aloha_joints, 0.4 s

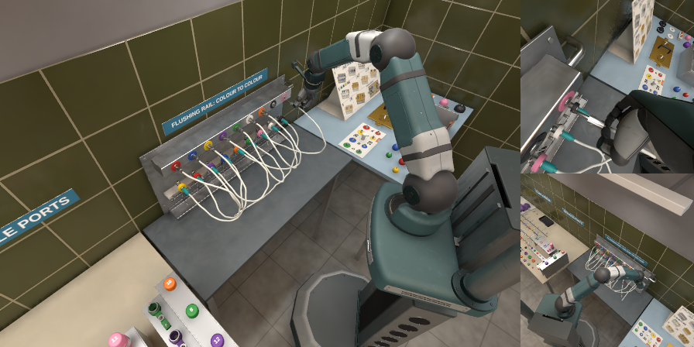R joints 53 44 82 43 76, 460 -475 261, 47 35 -81, -44 -70 -56, 0, tips 18 38 106, 19 53 108, 7 45 62. Torso joints 790. Base. Camera 335 516 983, 18 -63 -75, -96 -28 1
[0.930, 0.772, 1.430, 0.759, 1.330, 0.00, 0.018, 0.038, 0.106, 0.019, 0.053, 0.108, 0.007, 0.045, 0.062, 0.790, 0.000, 0.000, 0.000]

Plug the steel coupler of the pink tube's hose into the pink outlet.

[0.928, 0.787, 1.393, 0.800, 1.360, 0.01, 0.019, 0.051, 0.098, 0.022, 0.040, 0.099, 0.007, 0.046, 0.061, 0.790, 0.000, 0.000, 0.000]
